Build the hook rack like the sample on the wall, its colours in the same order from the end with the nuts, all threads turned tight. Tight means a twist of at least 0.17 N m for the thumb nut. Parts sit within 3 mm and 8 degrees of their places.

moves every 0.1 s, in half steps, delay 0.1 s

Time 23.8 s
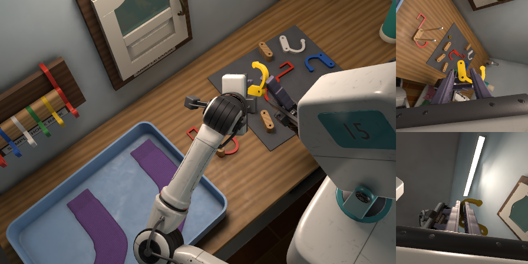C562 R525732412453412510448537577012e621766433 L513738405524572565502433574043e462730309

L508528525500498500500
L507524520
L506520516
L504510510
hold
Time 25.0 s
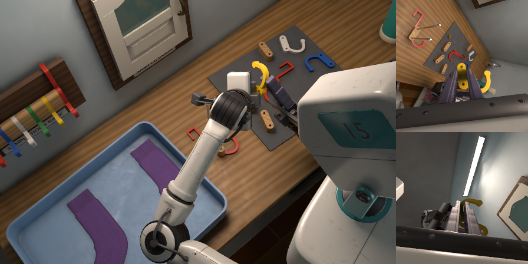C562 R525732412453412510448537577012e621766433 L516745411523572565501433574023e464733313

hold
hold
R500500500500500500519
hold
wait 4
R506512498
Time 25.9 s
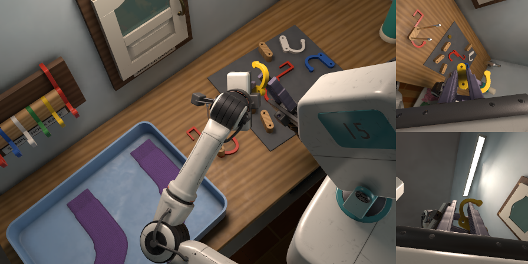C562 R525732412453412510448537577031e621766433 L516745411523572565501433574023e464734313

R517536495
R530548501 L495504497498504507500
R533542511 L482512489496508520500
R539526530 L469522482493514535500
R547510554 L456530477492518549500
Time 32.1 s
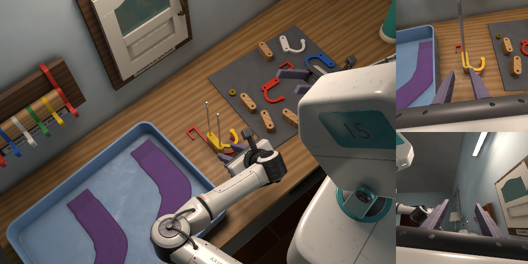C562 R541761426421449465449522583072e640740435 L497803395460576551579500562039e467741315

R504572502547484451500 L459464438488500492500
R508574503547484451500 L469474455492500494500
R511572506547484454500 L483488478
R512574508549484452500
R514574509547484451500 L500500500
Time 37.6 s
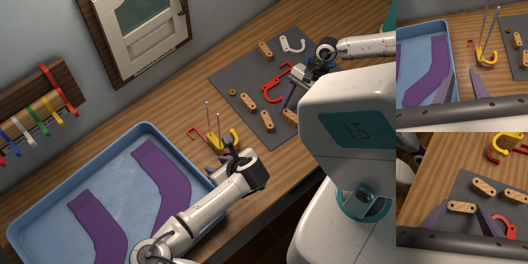C562 R551823435467588467428499570073e640735436 L489796383464582546579500562039e458734300

R462414490
R439412485500504500500
R421418479500506500500e452534521
R414420477e430538527
R411418477498504501500
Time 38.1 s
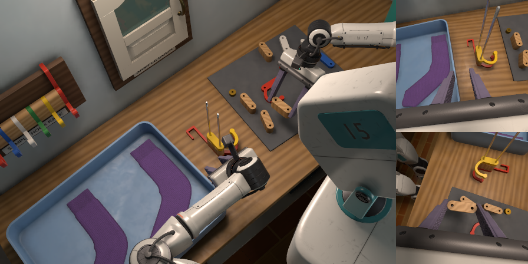C562 R538801431466588468431499572073e635737438 L489796382464582546579500562039e458734300

R411418477498506501500
R412420479500506500500
R414420477501506502500
R412420476501506502500
R415422479501506502500
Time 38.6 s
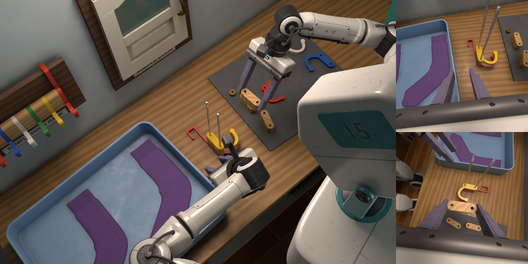C562 R514778425464588470434499575073e609744445 L489796383464582546579500562039e458734301

R421426479
R437442483498504501500
R458462489
R480480496
hold
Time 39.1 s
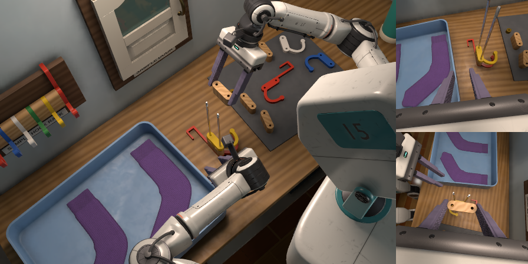C562 R495761420463588471437500578073e585739444 L489796382464582546579500562039e458734301

R500500500
hold
R497500497
R484502482500502500500
R471504464
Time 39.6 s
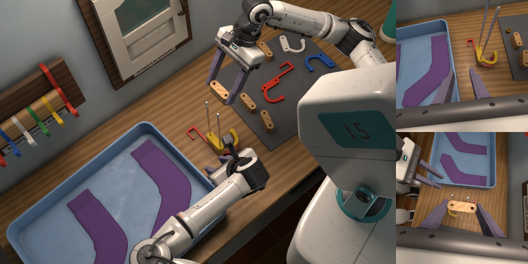C562 R494760419463588471438499578073e584738444 L489796383464582546579500562039e458734300

R470508463
R479510473
R489512488
R497514497
R500516500
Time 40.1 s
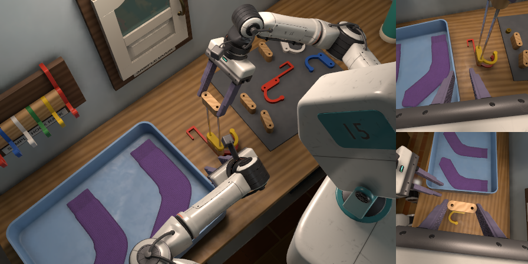C562 R488763412463588471438499579073e578740442 L489796382464582546579500562039e458734300

R500514500
R500508500
hold
hold
hold
R500522500
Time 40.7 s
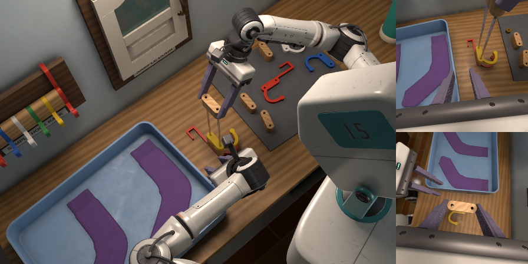C562 R488765412463588471438499579073e579741442 L489796382464582546579500562039e458734300

R500548500
R500568500
R500578500
R500582500
R500582500
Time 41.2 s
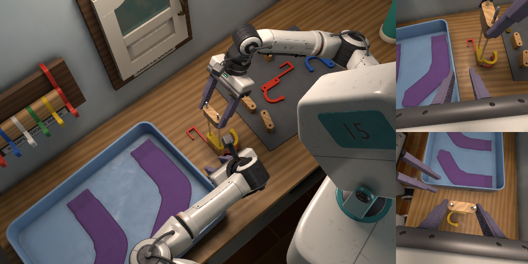C562 R488781412463588471438499579073e582747442 L489796382464582546579500562039e458734300

R500582500
R500580500
R500580500
R500574500
R500558500
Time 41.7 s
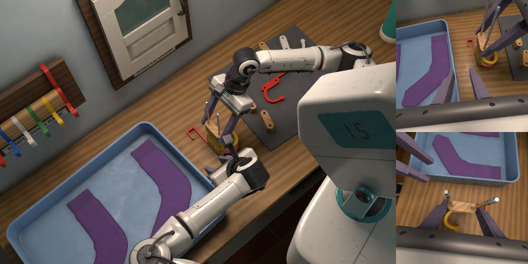C562 R488804412463588471438500578073e587756440 L489796382464582546579500562039e458734300

R500540500
R500526500
R500520500500502500516
R500510500
hold
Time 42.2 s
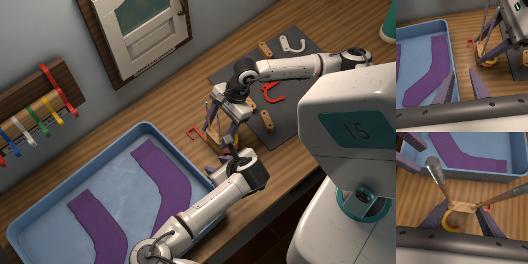C562 R488813412462588471439499579073e588760438 L489796382464582546579500562039e458734300

hold
hold
hold
R522492516
R547484536500502500460
R576482550500514500460
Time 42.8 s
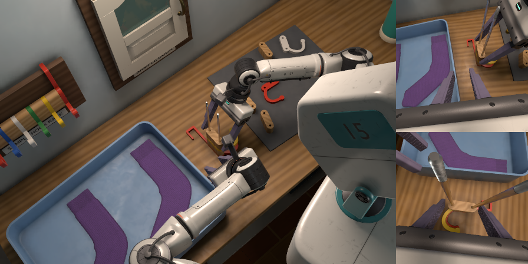C562 R490812414462588472439499579089e590760439 L489796382465582546579500562039e458734300

R598486558500528497460
R613494556499546496461
R619504550498562494500
R621508551498568491500
R621508551498568491500
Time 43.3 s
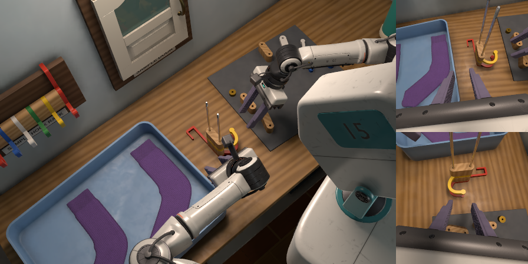C562 R517810428457589486469501595043e621750441 L489796383465582546579500562039e458734300

R623508549498568491500
R624508551499570493500
R627508551499570493500
R628508550498570491500
R624508548498568491500e540418457
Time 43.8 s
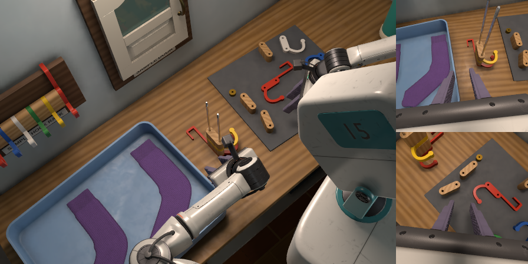C562 R551812442462592512534502594042e646722432 L489796382465582546579500562039e458734300

R619508545499564493500e528440459
R595506536499552496500e524458466
R566504524499536496500e511474479
R533504514500518497500
R510502505
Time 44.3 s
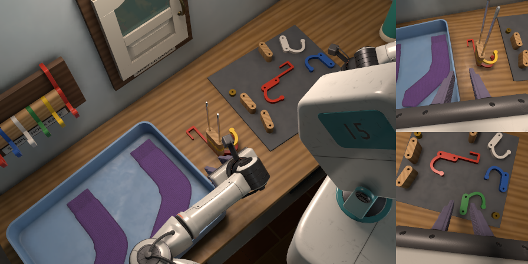C562 R579814452477594527577501564042e654706422 L489796382464582546579500562039e458734300

hold
hold
R499522498499500498500
R497544497
R499556498
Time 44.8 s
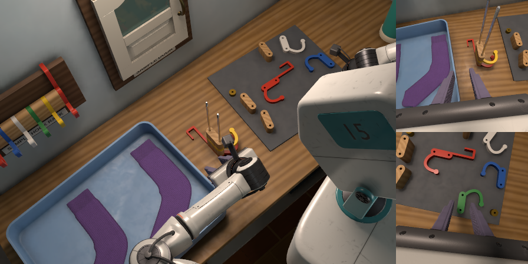C562 R580817453479594527579500562042e653707423 L489796382464582546579500562039e458734300

R500556500
R500544500
R502528499
R502514499
hold
